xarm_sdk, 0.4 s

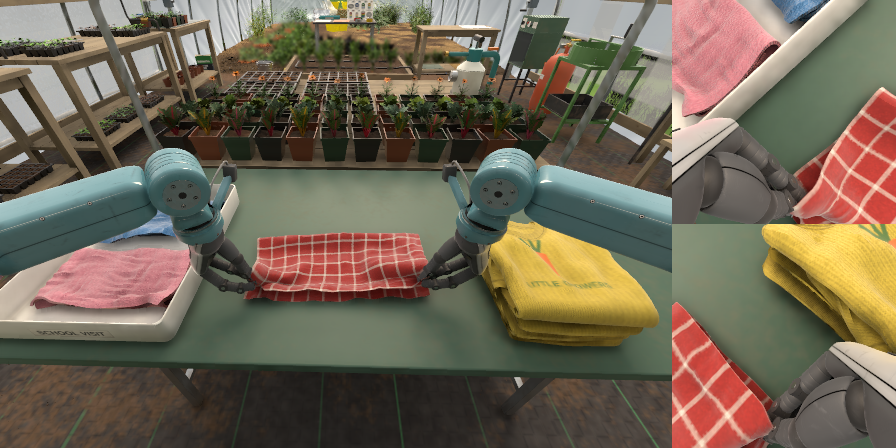R 537 -165 44, 3 65 -76, 2 -76 -65, 0, tips 14 41 125, 21 48 125, 5 45 123. L 537 153 45, 3 -64 -77, -3 -77 64, 0, tips 12 -46 124, 22 -47 125, 2 -49 125. Base. Head 0 40. Camera 206 0 451, 77 0 -64, 0 -100 0
right.set_servo_cartesian([537.0, -164.7, 44.5, -139.7, -1.7, -0.3])
right.set_gripper_position(0)
right.move_thumb(14.3, 41.1, 124.8)
right.move_index(21.5, 48.3, 125.0)
right.move_middle(5.1, 45.0, 122.8)
left.set_servo_cartesian([536.6, 153.5, 45.0, 140.3, -2.2, -0.1])
left.set_gripper_position(0)
left.move_thumb(11.7, -45.5, 123.9)
left.move_index(21.8, -47.4, 124.7)
left.move_middle(1.8, -49.3, 124.7)
base.move(0.0, 0.0, 0.0)
head.move(0.0, 40.0)

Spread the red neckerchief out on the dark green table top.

right.set_servo_cartesian([531.4, -165.5, 31.5, -139.8, -1.6, -0.2])
right.set_gripper_position(2)
right.move_thumb(19.5, 74.6, 107.8)
right.move_index(18.3, 26.0, 113.2)
right.move_middle(4.9, 38.2, 119.0)
left.set_servo_cartesian([531.8, 152.9, 32.0, 140.3, -2.0, -0.1])
left.move_thumb(18.6, -76.2, 108.3)
left.move_index(18.2, -27.4, 114.3)
left.move_middle(4.8, -38.8, 119.5)
